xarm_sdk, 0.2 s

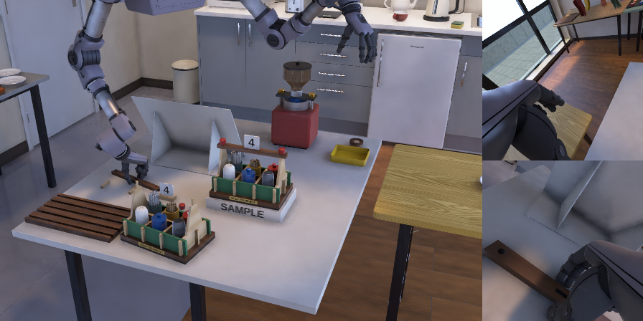R 32 -231 15, 1 0 -100, -14 99 0, 36, tips 15 21 125, 23 73 125, 5 72 125, -11 40 66, -27 37 60. L 573 328 478, -9 -16 -98, -98 16 7, 96, tips 15 12 123, 26 -105 124, 5 -106 125, -16 -106 122, -40 -102 103. Base. Camera 1568 -1213 966, -63 64 -44, 71 70 -1
right.set_servo_cartesian([31.6, -231.3, 15.0, -180.0, 0.3, -172.1])
right.set_gripper_position(319)
right.move_thumb(15.4, 21.4, 124.6)
right.move_index(22.8, 72.5, 125.2)
right.move_middle(5.0, 72.3, 125.3)
right.move_ring(-11.3, 40.0, 66.0)
right.move_little(-27.0, 37.5, 59.7)
left.set_servo_cartesian([572.8, 327.9, 477.7, 176.2, -9.7, -98.7])
left.set_gripper_position(850)
left.move_thumb(15.0, 12.0, 123.1)
left.move_index(25.9, -105.5, 124.4)
left.move_middle(5.0, -106.2, 125.3)
left.move_ring(-16.1, -106.3, 121.7)
left.move_little(-39.7, -102.0, 103.2)
base.move(0.0, 0.0, 0.0)

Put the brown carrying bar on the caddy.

right.set_servo_cartesian([30.9, -231.2, 13.1, -180.0, 0.3, -172.0])
right.set_gripper_position(314)
right.move_thumb(15.3, 22.6, 124.6)
right.move_index(22.7, 72.4, 125.7)
right.move_middle(5.0, 71.3, 125.3)
right.move_ring(-11.3, 40.0, 66.5)
right.move_little(-27.0, 37.1, 59.6)
left.set_servo_cartesian([572.8, 327.9, 477.5, 176.2, -9.7, -98.7])
base.move(0.1, 0.1, 0.0)
